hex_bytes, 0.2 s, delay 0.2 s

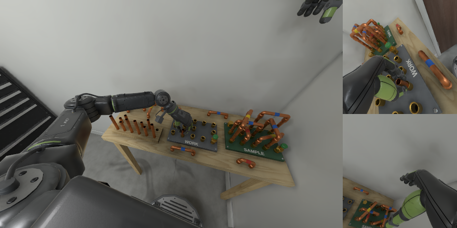R 341 38 362, 0 100 -1, 36 0 93, 96, tips 15 -12 123, 21 106 124, 4 106 125, -13 107 122, -28 104 102. L 62 511 345, 3 100 -2, -97 4 25, 10, tips 15 -33 124, 24 -57 125, 6 -58 125, -10 -43 55, -22 -42 50. Base. Camera 560, 0 74 68, 100 0 0

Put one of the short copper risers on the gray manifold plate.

80080080080080080000080080080080080080080080080080080080080080080080685E6ED7FE8067C6AA67FD7F07FF7FF8068018017FD7FE80180481F7F6805830800800800
